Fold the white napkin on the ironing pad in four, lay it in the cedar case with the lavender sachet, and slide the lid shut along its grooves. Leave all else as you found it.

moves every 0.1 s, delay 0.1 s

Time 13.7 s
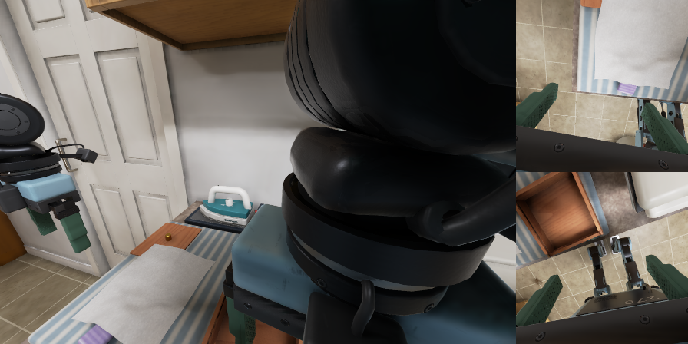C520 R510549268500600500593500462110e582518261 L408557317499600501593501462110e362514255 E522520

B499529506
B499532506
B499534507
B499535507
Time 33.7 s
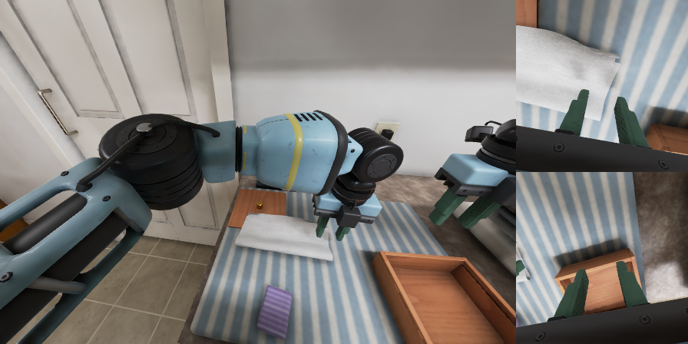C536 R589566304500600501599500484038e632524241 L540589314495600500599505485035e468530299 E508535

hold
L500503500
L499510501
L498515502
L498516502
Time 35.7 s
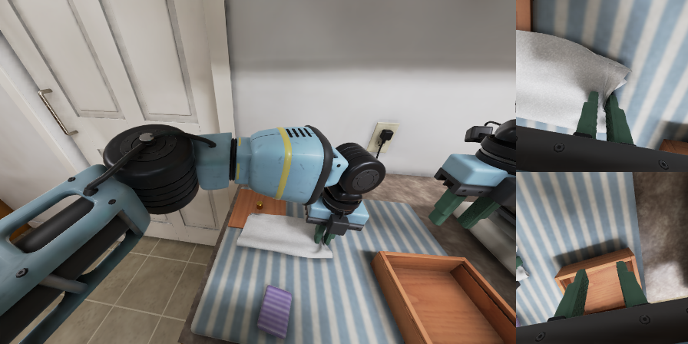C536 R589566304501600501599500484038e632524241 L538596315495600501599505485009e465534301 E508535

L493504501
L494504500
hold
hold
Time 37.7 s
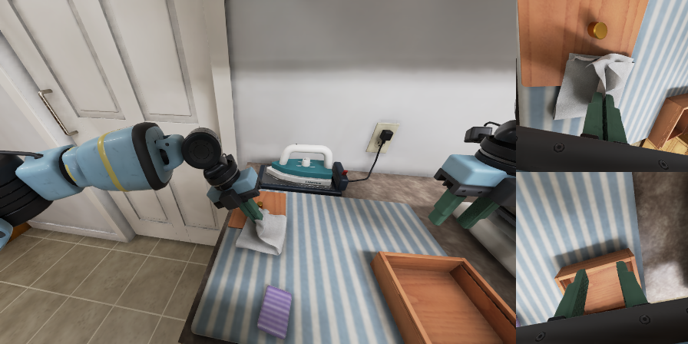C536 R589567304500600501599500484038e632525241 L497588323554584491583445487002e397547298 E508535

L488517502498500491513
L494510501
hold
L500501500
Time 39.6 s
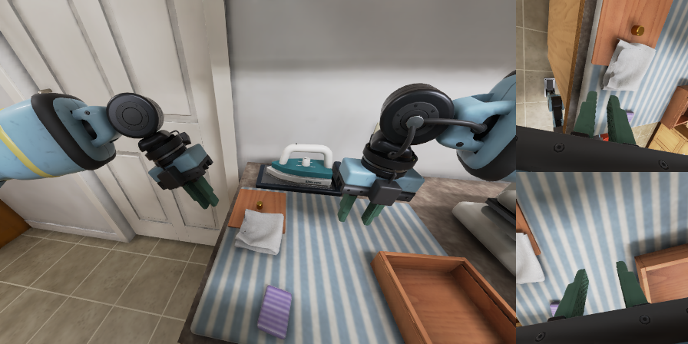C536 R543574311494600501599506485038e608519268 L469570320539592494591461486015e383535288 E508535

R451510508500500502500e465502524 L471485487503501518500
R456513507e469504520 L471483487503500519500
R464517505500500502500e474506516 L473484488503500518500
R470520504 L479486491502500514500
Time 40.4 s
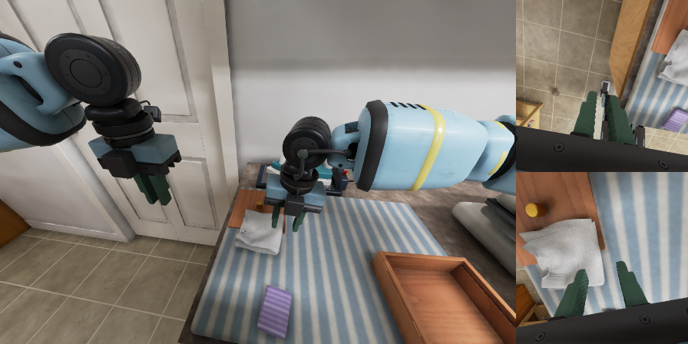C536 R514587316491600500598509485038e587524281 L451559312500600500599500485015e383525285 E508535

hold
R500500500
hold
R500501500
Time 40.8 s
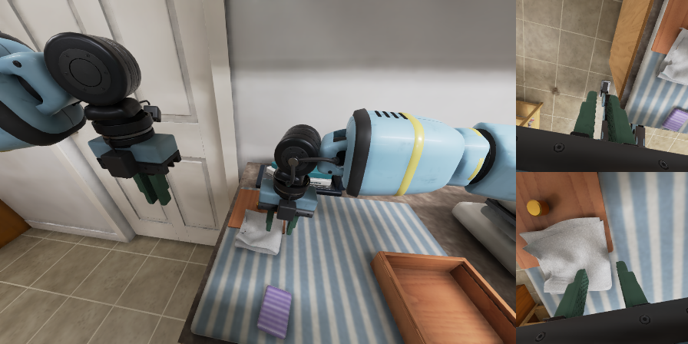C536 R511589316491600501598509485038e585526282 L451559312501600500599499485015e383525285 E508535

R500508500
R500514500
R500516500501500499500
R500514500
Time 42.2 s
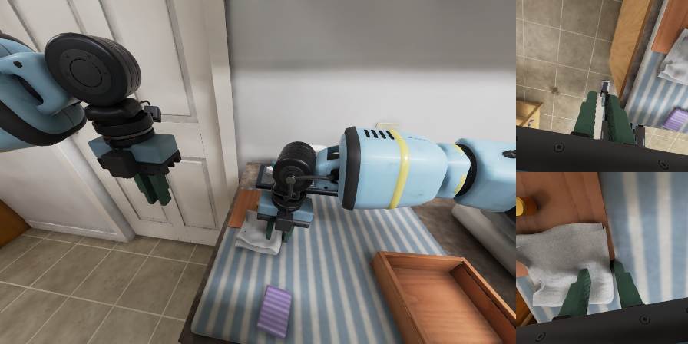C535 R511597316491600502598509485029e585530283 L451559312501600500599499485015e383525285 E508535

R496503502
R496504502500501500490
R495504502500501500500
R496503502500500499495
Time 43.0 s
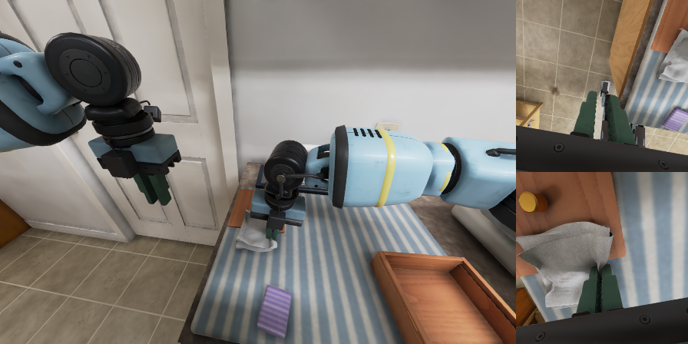C535 R507597317491600502598509485003e582530284 L451559312501600500599499485015e383525285 E508535

R499504500499500500490
hold
hold
R501496497
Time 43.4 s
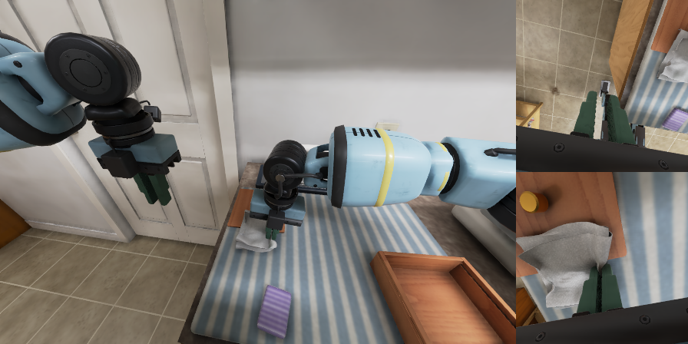C536 R507597317492600502598509484003e581530284 L451559312501600500599499485015e383525285 E508535

R504488494
R508481492
R511478490
R515479486500499500500
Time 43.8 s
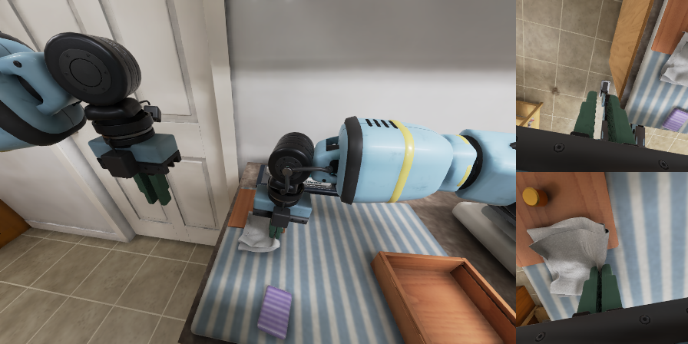C536 R510591314491600502598509485003e584527283 L451559312501600500599499485015e383525285 E508535

R518481482
R522485477500498501500
R525488474500497502500e532492482
R527490472499497502500e533494480 L500500500500500501500
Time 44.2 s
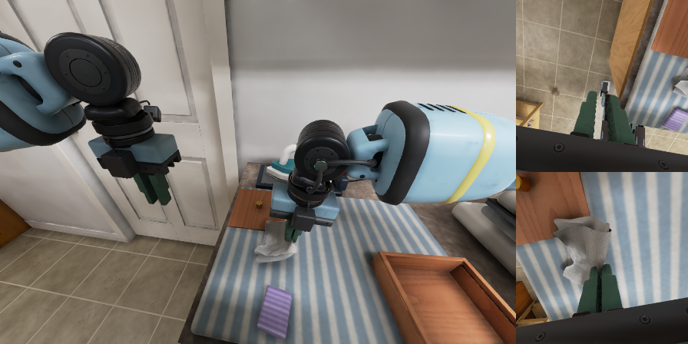C536 R518584306490599502599510487003e594523278 L451559312501600500599499485015e383525285 E508535

R527490472499498502500e531496479
R527491472499498501500e533498477
R526492473500498501500e529499477
R522493478500498501500e525500479
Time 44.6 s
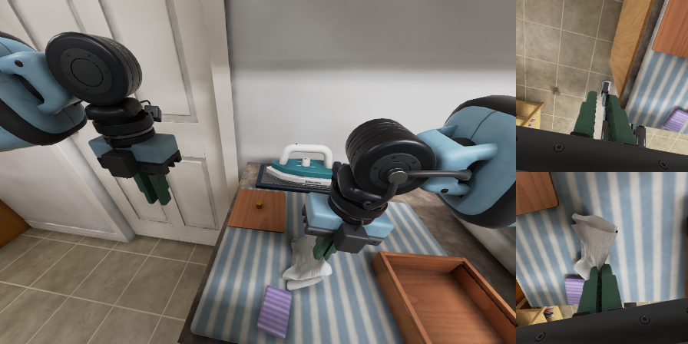C536 R530579294487599501599513490003e608521268 L451559312500600500599500485015e383525285 E508535

R516495484
R508497492499499500500
hold
hold
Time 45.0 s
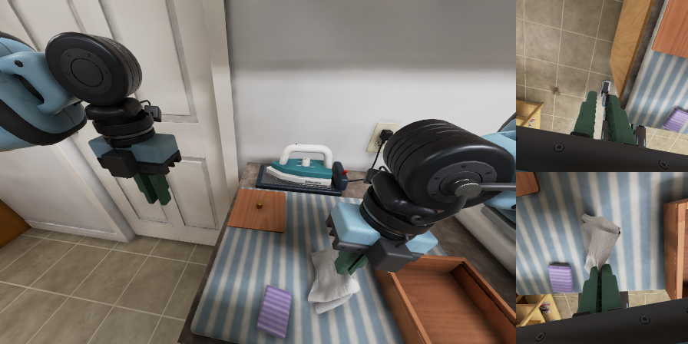C536 R536577288486599500599514492003e616521261 L451559312500600500599500485015e383525285 E508535

hold
hold
hold
R509496493
R519492486
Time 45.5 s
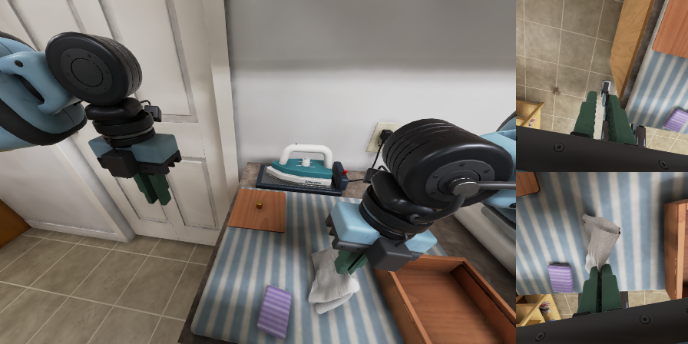C536 R536577288487599500599513492003e616521262 L451559312500600500599500485015e383525285 E508535

R527488481501501501500
R532488480e528502465
R538490483e528505461
R543494488e527511460
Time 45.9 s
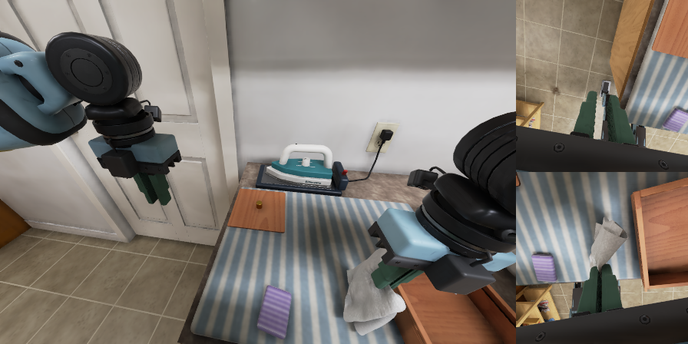C536 R548572280485599502599515491003e626522250 L451559312500600500599500485015e383525285 E508535

R545498492
R544502495
R542508496
R538512497
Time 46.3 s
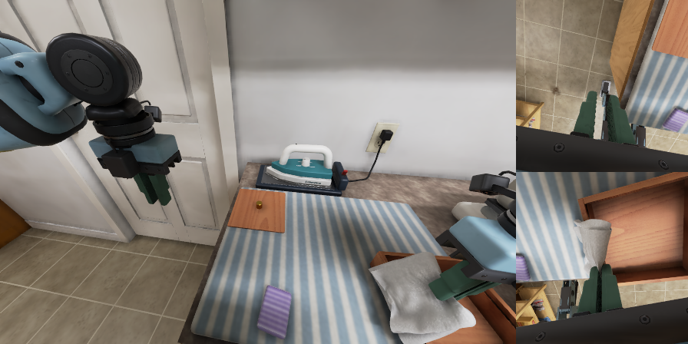C536 R569573276485599502598515491003e638531229 L451559312500600500599500485015e383525285 E508535

R532515497
R527517497
R522518498500500500500
R520519498500501501500
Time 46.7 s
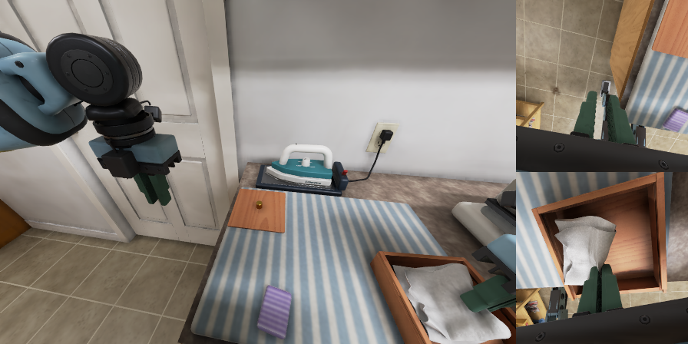C536 R580579275485599502599515492003e641537221 L451559312500600500599500485015e383525285 E508535

R520519498
R519519498500500501500
R517519499
R513517499500500501500
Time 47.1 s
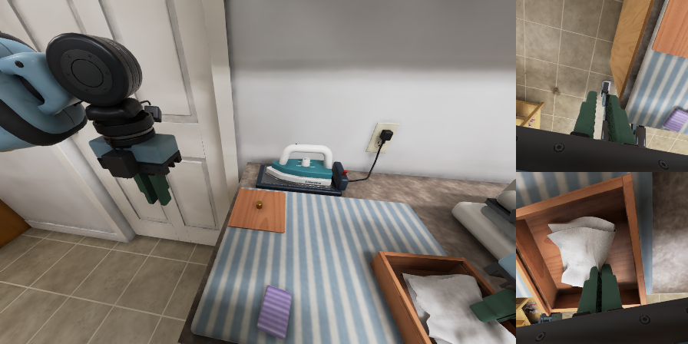C536 R589587275483599501598517491003e643542212 L451559312500600500599500485015e383525285 E508535

R504514500
R496511500
R495506500
hold
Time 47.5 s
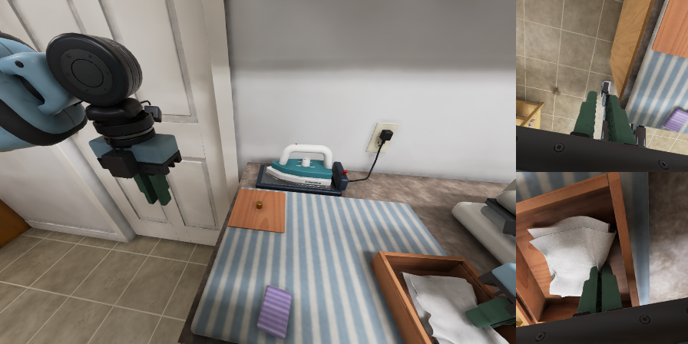C536 R590593274483599501598517491003e643544210 L451559312500600500599500485015e383525285 E508535

hold
R500500500
R499500500500500500513
hold
R500500500
hold
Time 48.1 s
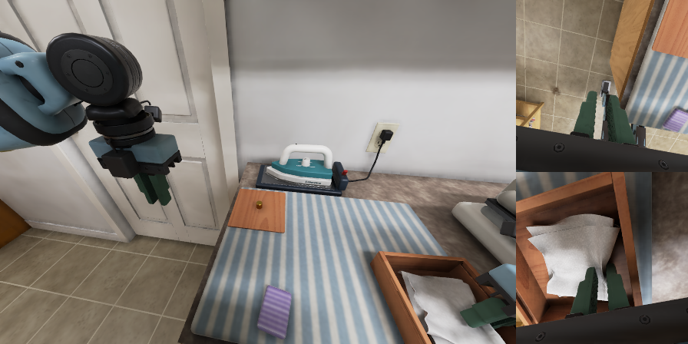C536 R590593274483599502598517491016e643544210 L451559312500600500599500485015e383525285 E508535

R501498500
R502488500
R502477500500500500507
R496471500
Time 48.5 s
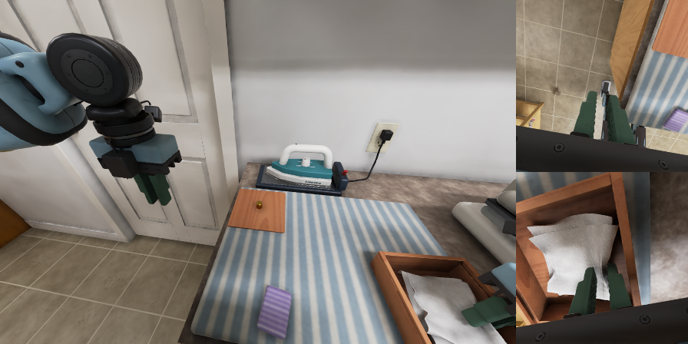C536 R590591274483599502598517491016e643544210 L451559312500600500599500485015e383525285 E508535

R487468501500501499508e498487512
R474470502500503498500e495479524
R462475503499503498507
R453485503499503498500
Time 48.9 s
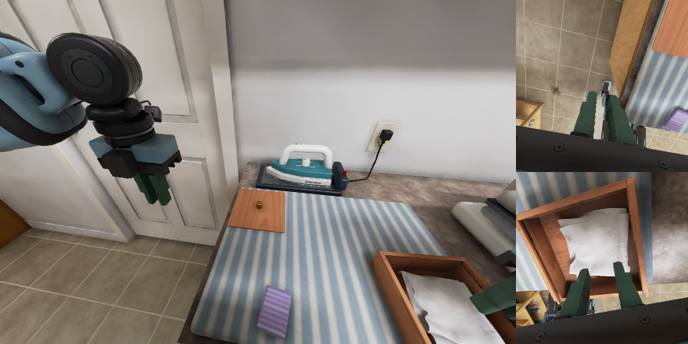C536 R585578275484599502598516489030e642538215 L451559312500600500599500485015e383525285 E508535

R448493504500504497508
R446499504500504497500
R445502504499504498507e472474551
R446503504499504498500
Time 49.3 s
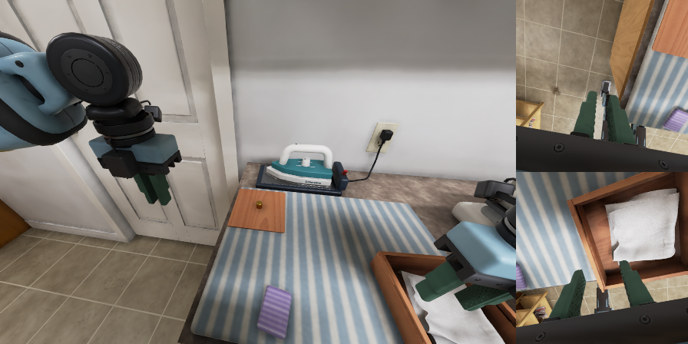C536 R563574276489599502598511483045e635528236 L451559312500600500599500485015e383525285 E508535

R446502503500504498508
R446503503500504498500
R446504504500503498505e451481543
R448508504500503498500e449485538
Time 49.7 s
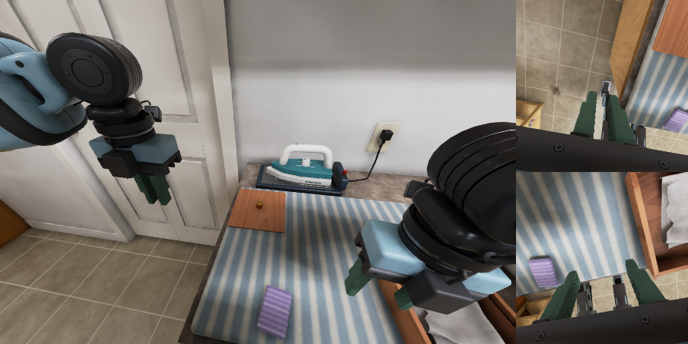C536 R539575277493600501597507477060e618518258 L451559312500600500599500485015e383525285 E508535

R451512503500504498500e449490533
R455517502499504498500e451497529
R460519503499503498500e455500524
R468519502500502499500
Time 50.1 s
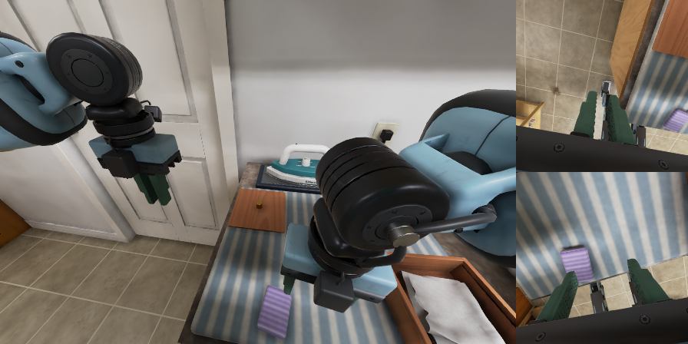C536 R518580279498600500596502472065e596513273 L451559312500600500599500485015e383525285 E508535

R477516501500502499500
R488509501
hold
hold
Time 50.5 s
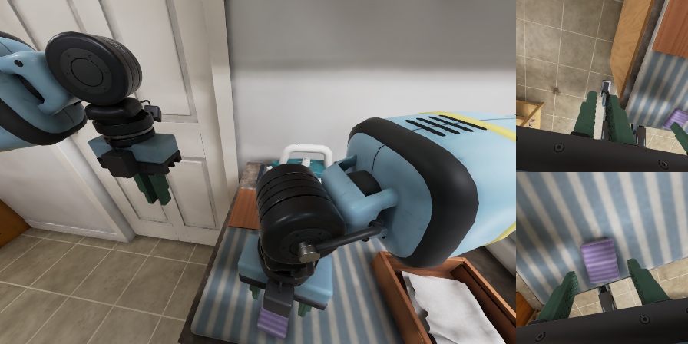C536 R508587279500600500595500469065e584515279 L451559312500600500599500485015e383525285 E508535

hold
R499507498500500500497
R499515497
R499518498500501499500
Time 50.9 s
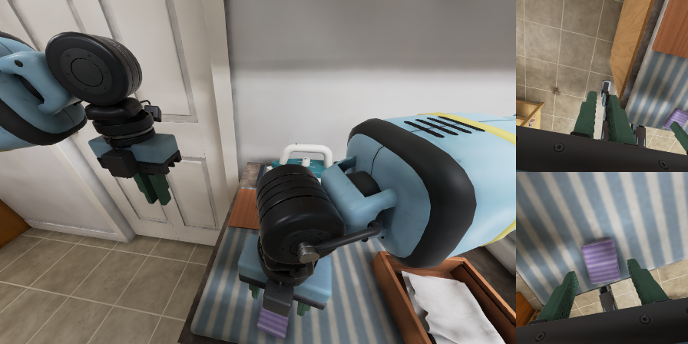C536 R508588279499600500595501469062e583515279 L451559312500600500599500485015e383525285 E508535

R499516499
R499514499
R500512499
R501507500
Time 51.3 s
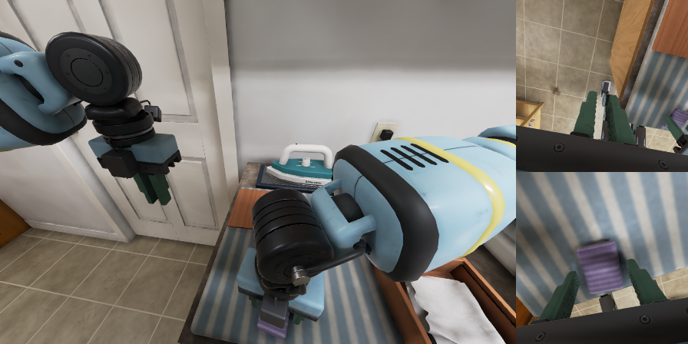C536 R507595278500600500595500469062e582519281 L451559312500600500599500485015e383525285 E508535

hold
hold
R500500500500500500497
hold
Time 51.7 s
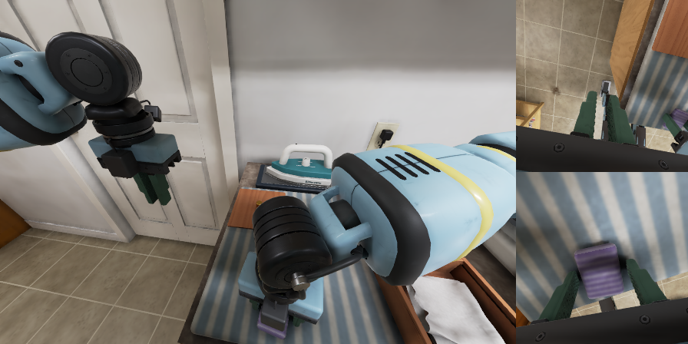C536 R507597278500600500595500469062e581520281 L451559312500600500599500485015e383525285 E508535

R500500500500500500497
hold
R500500500500500500497
hold
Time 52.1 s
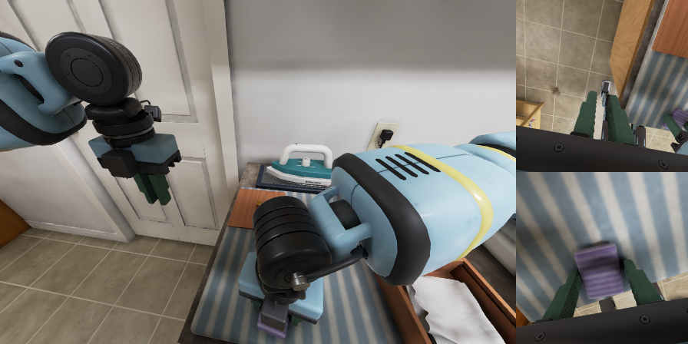C536 R507597278500600500595500469054e582520281 L451559312500600500599500485015e383525285 E508535

R500500500500500500497
hold
R500500500500500500497
hold
hold
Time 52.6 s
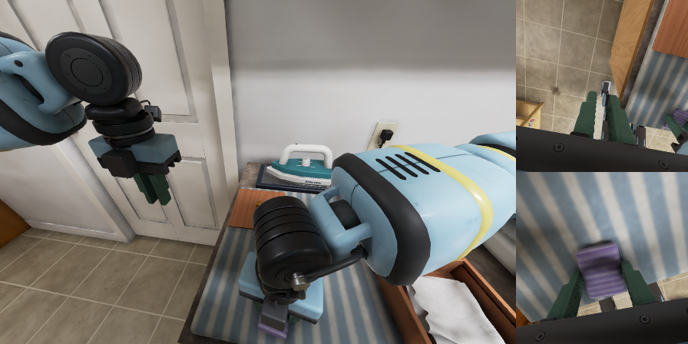C536 R507597278500600500595500469049e582520281 L451559312500600500599500485015e383525285 E508535

hold
R502488500
R505474500e509483491
R510464500
R515462500
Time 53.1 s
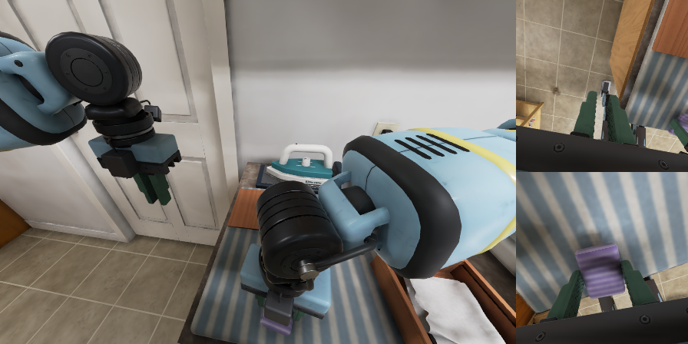C536 R509589278500600500595500469049e583517280 L451559312500600500599500485015e383525285 E508535

R526467501500498500500
R538476501500496500500
R548486501500495500500e547502475
R552495501500495500500e549507471
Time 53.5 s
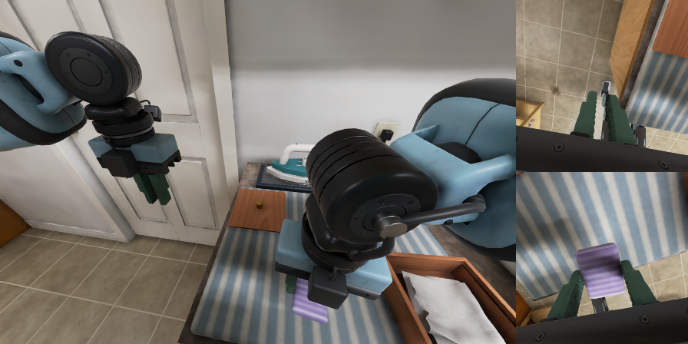C536 R522577279500600501596500472049e596512272 L451559312500600500599500485015e383525285 E508535

R553500501500495500500e549512468
R554501501499495499500e546515466
R553500501499495499500e542516464
R553500501500495499500e539518461 L500500500
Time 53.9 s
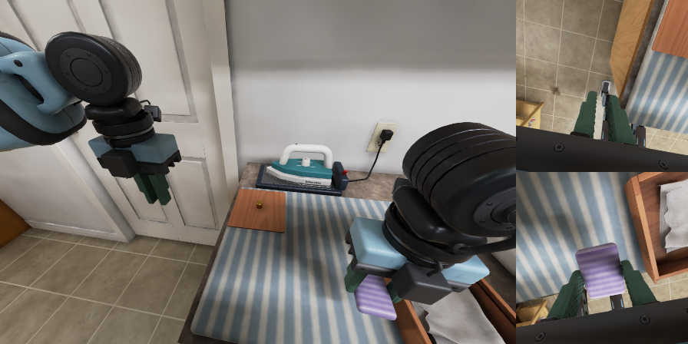C536 R545576279500600500598501480049e617517258 L451559312500600500599500485015e383525285 E508535

R553500501500495500500e535520459
R553501501500495500500e529520459
R551504501500495499500e525518460
R546508501500495499500
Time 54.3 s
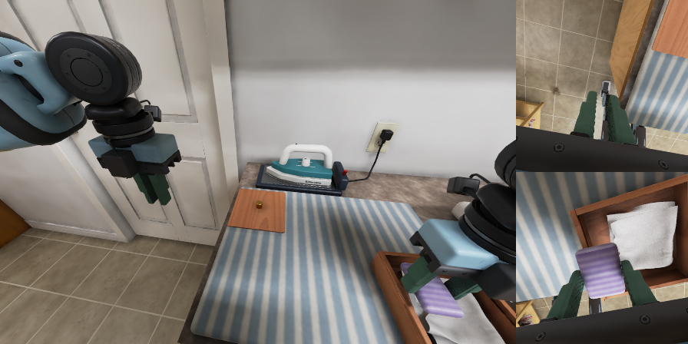C536 R568576280499600500599501487049e632525240 L451559312500600500599500485015e383525285 E508535

R534519501
R520529500
R510530500
R505527501
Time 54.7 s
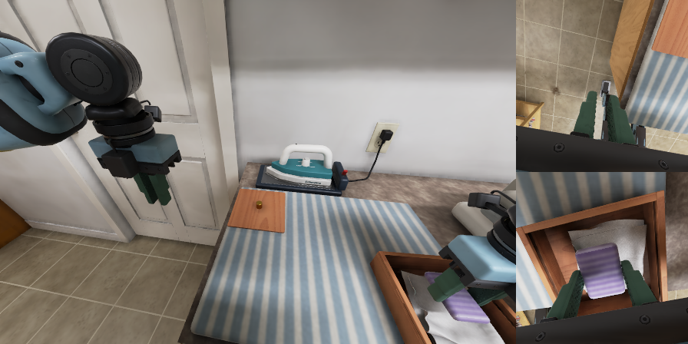C536 R581586280499600500600501491049e639534229 L451559312500600500599500485015e383525285 E508535

R502521501
R500515500
R500507500
R500502500
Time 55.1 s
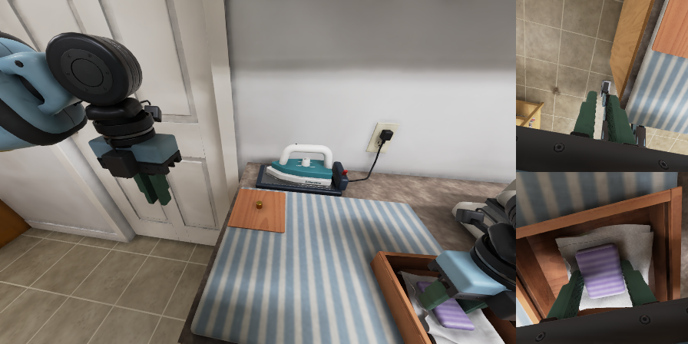C536 R582594280500600500600500491049e640538228 L451559312500600500599500485015e383525285 E508535

hold
hold
R500500500500500500511
hold
hold
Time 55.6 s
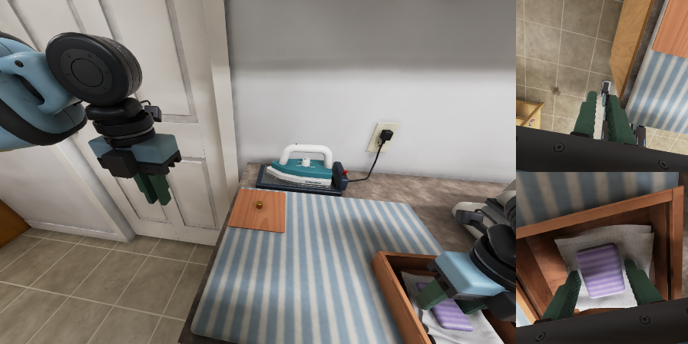C536 R582594280500600500600500491060e640538228 L451559312500600500599500485015e383525285 E508535

hold
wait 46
R500494500
R500482500
R498472501500501500495e498487501
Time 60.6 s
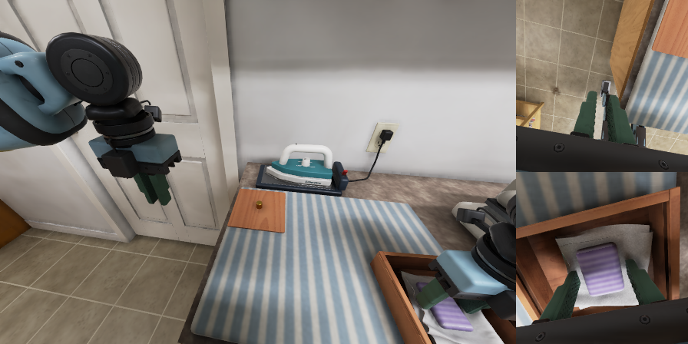C536 R582591280500600500600500491060e639537228 L451559312500600500599500485015e383525285 E508535

R495467504500502500497
R487468510500505500494
R476474519499510500500
R466484527499513500490
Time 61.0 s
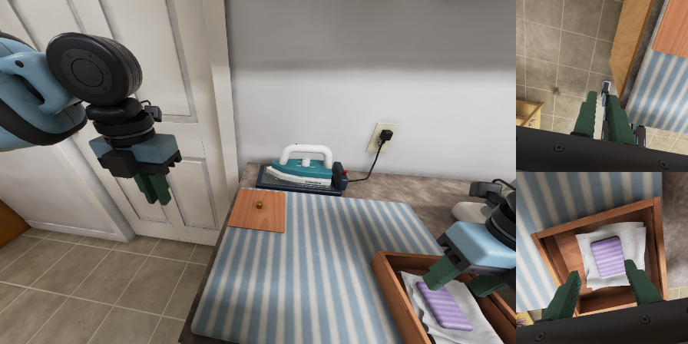C536 R578579283500600501599501485057e638532231 L451559312500600500599500485015e383525285 E508535

R460494531500514500500e472480545
R459500531500514500500
R458501532501514500500
R458502532501514500496
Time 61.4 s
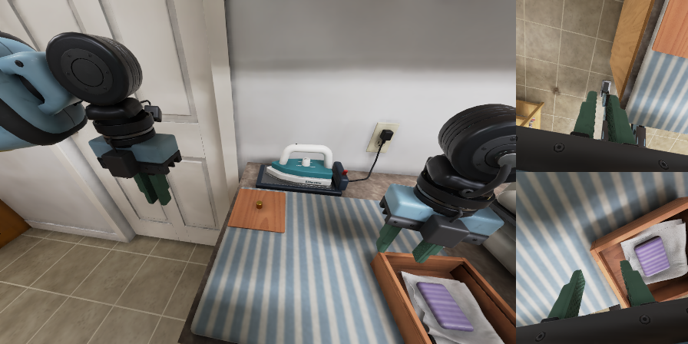C536 R561576296500600499594500465047e626523250 L451559312500600500599500485015e383525285 E508535

R458501532501514501500e463492536
R459501532500514501497e461493533
R459501532500514500500e459495531
R459501532500514500500e457496528
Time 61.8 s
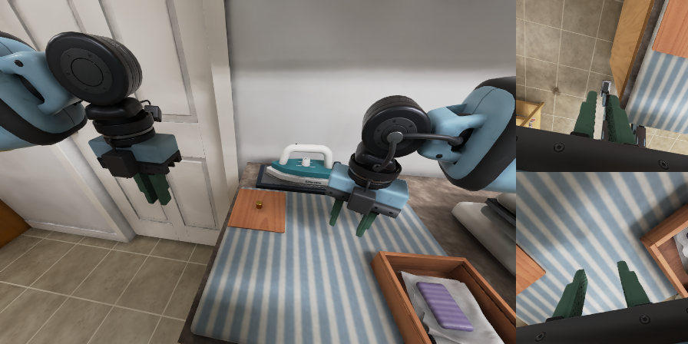C536 R543577310500600499584500446040e610520266 L451559312500600500599500485015e383525285 E508535

R459501532501514500500
R458501531501514500496
R458501531501514500500
R459503532500514500500
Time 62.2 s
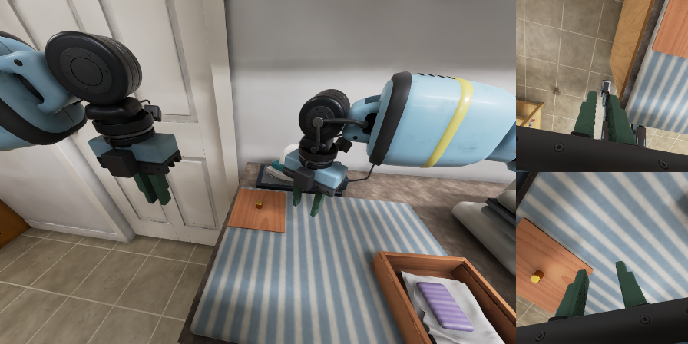C536 R522577325500600499569499427036e585520280 L451559312500600500599500485015e383525285 E508535

R460505532500514500500
R464509528501513500496
R469512525501512500500
R475515521501510500500
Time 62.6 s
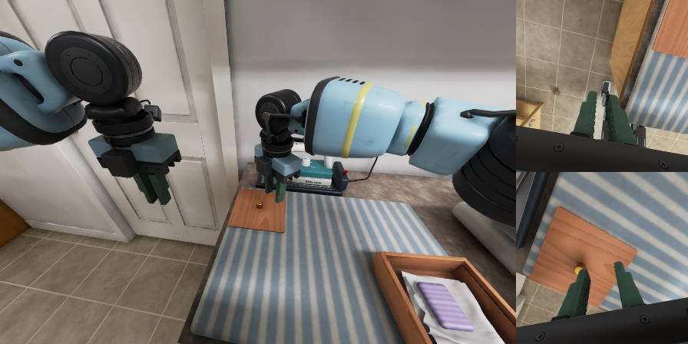C536 R508579336500600499555499416032e568523285 L451559312500600500599500485015e383525285 E508535

R481515516501508500500
R488511510501505500500
R495505505
hold
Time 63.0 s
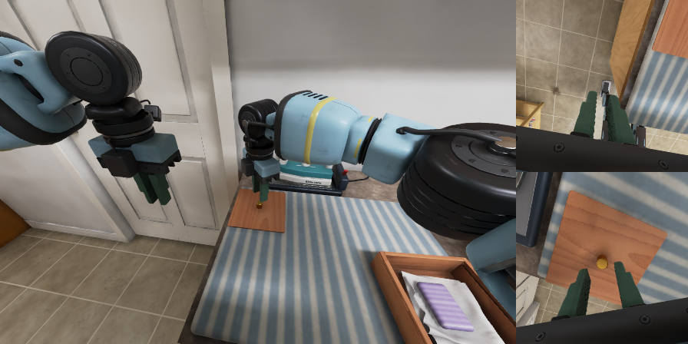C536 R500585342500600500546500411032e555529287 L451559312500600500599500485015e383525285 E508535

R500500500500500501500
hold
R500504499500500500497
R500511499
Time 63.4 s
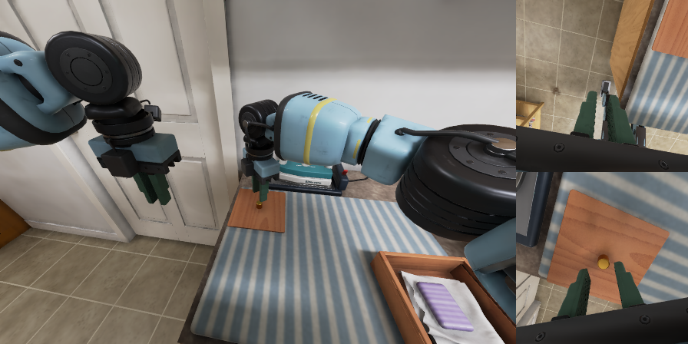C536 R500585342500600500546500411032e554529287 L451559312500600500599500485015e383525285 E508535

R499516499
R499516499
R500515499e500503501
R501513500
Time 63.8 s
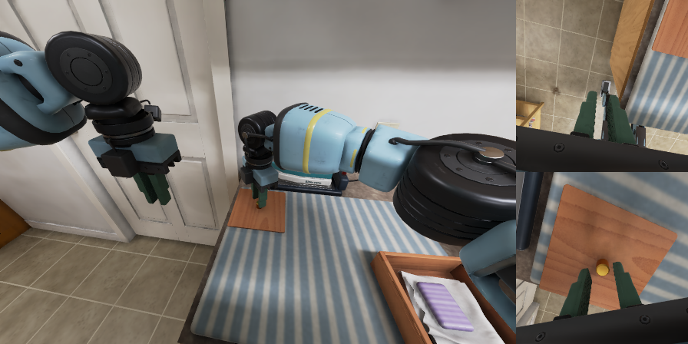C536 R500592342500600500546500411029e555532287 L451559312500600500599500485015e383525285 E508535

R500509500
hold
hold
R500500500500500500470
